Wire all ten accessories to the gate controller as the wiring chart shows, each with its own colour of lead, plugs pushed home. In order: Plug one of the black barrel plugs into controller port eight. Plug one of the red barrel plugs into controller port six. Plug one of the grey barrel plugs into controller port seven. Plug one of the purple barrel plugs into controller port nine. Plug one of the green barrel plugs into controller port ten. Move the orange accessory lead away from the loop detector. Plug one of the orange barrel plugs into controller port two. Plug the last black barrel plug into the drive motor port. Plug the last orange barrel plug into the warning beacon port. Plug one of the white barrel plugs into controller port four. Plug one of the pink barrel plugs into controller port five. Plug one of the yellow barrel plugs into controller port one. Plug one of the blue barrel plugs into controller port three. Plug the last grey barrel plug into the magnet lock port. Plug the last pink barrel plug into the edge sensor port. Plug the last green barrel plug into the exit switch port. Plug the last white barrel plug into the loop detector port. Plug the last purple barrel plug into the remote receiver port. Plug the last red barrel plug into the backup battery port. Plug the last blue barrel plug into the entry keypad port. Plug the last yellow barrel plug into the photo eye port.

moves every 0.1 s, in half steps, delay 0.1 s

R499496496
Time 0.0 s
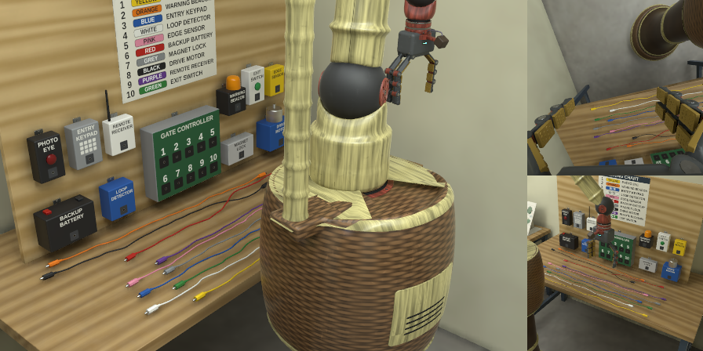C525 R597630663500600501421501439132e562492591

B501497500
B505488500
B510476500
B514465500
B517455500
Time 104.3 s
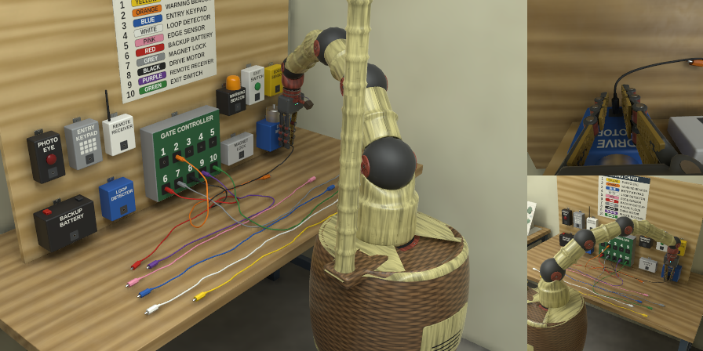C525 R522716796494600506434501425023e549605698

R522466472500528500500
R515472469500534500500
R509474466500536498500
R500476464500536498500
R490482463500536500500
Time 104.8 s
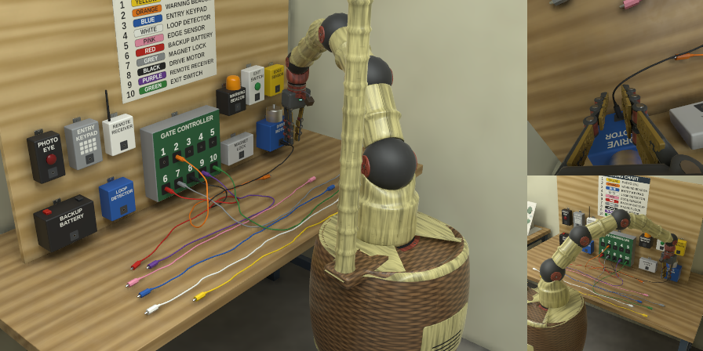C525 R526708788496600507415501447023e551594691

R484486464498536500500
R480488467498536500500
R478492467500536500500
R474494466500536500500
R474492466500536500500
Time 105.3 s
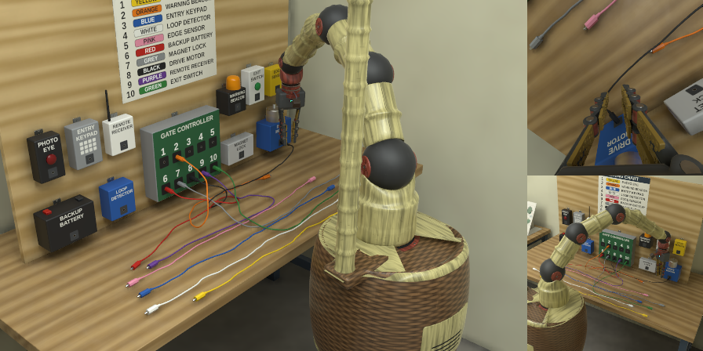C525 R521706780498600508402500479023e549588685

R474492468500536500500
R474492468500536500500
R476494467498536500500
R474494468498536500521
R474494468500536500500
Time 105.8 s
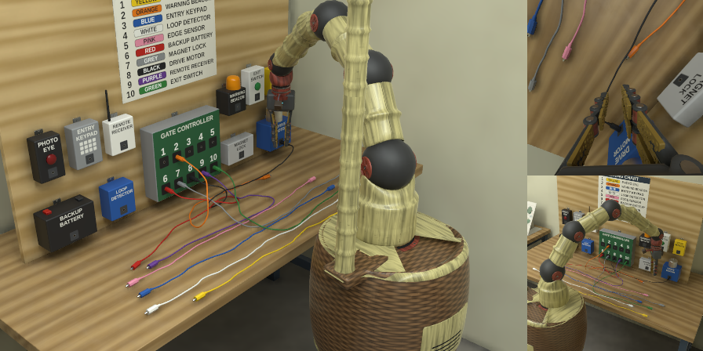C525 R514705771501600508401500514023e545584680

R476492467500534500500
R474492468500534502500
R474492468500536502500
R476494467500536500500
R476494467500536500500
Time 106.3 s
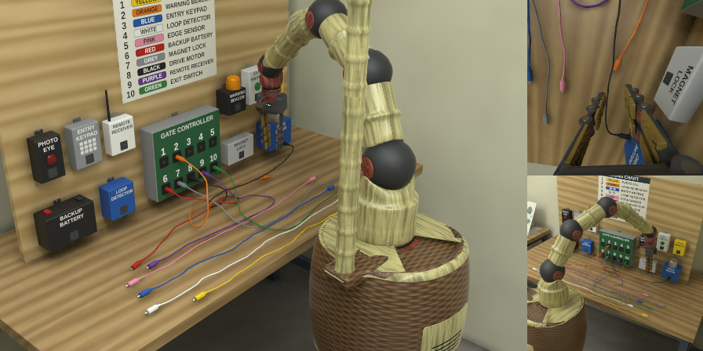C525 R506704763503600508411499546037e541581676

R476496467498536500500
R474498468498534500500
R477504471500530500500
R482512475500524500500
R487520482500516502500
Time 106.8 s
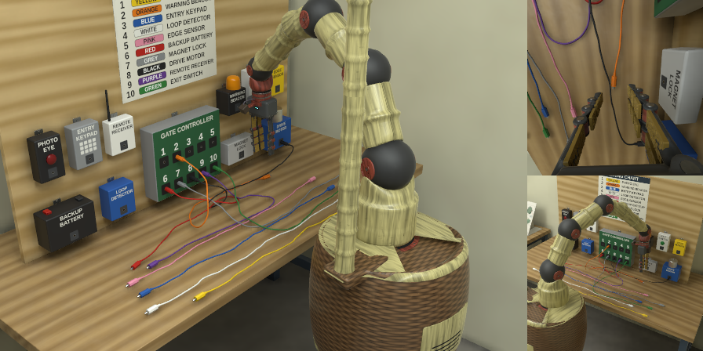C525 R499705755505600506430499571044e537580672

R494522489500508502500
R499512494
hold
hold
hold
hold
